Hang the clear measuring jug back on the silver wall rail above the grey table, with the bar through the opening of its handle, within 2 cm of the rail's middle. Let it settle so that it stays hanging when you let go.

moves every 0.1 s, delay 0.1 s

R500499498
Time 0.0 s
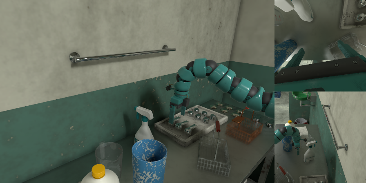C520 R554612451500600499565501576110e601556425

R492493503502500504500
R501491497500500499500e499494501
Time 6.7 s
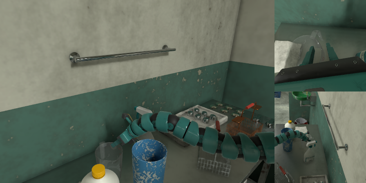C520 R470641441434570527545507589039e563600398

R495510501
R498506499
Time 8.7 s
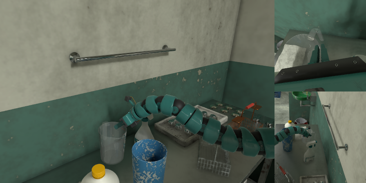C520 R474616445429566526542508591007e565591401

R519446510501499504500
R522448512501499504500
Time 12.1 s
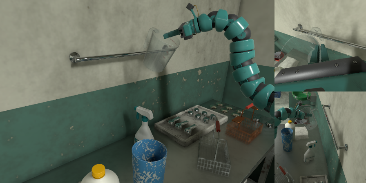C520 R531509473414533540536481591007e610535432

R484501521502501500500
R482499523e483495507
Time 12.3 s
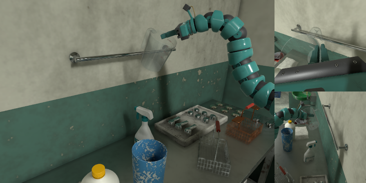C520 R528509477414532541536481591007e610534433

R481500523e480497507
R480504520e484498505
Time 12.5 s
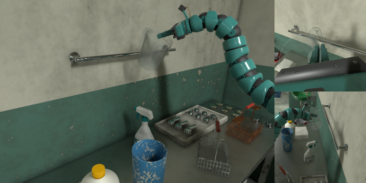C520 R524509483415532541536480591007e607532435

R485508519500500501500e487501506
R490511513501500501500e486510505
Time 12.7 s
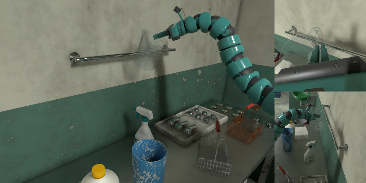C520 R520511488415532541536480591007e603532436

R491516509e489519503
R491520507501501501500e492520503
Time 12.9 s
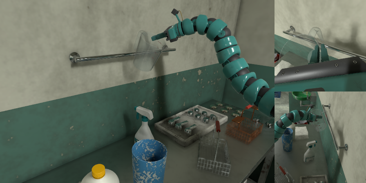C520 R519514491414532541536479591007e600533437

R493519507501500502500
R494519506502500502500
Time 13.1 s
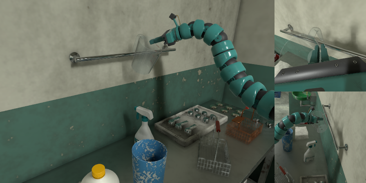C520 R517518493414531542537479591007e599537437

R493520505502500501500
R492520506502500501500
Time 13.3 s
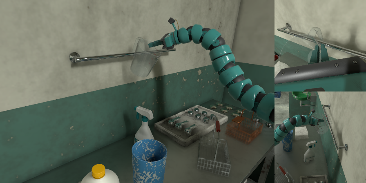C520 R515523494414529542537478590007e598542438

R494520507502500502500
R495519506502500502500
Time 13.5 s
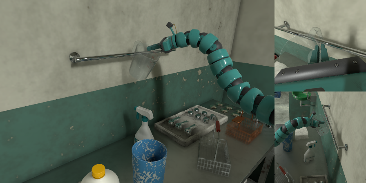C520 R513527496414528542537478590007e597546438

R496517504502500502500
R496514503
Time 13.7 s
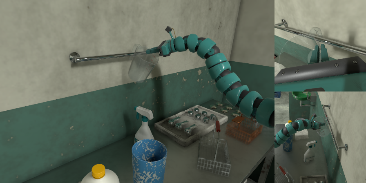C520 R512532498413526543537477590007e596550439

R497512502501500501500
R497509501
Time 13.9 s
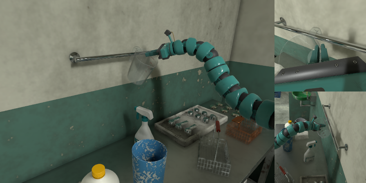C520 R512535499413525543537476590007e595554439

R498507501
R499503500
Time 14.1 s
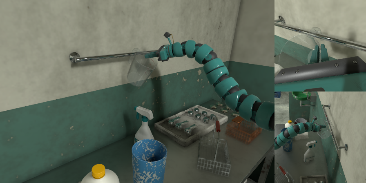C520 R511537500413525543537476590007e595556439

hold
hold
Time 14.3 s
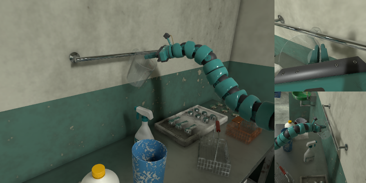C520 R511538500413525543537476590007e595557439

hold
R500499498
R500500498
R500501499
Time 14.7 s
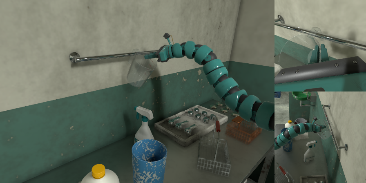C520 R511538500413525543537476590007e595557439

R500502499501500501500
R500502499
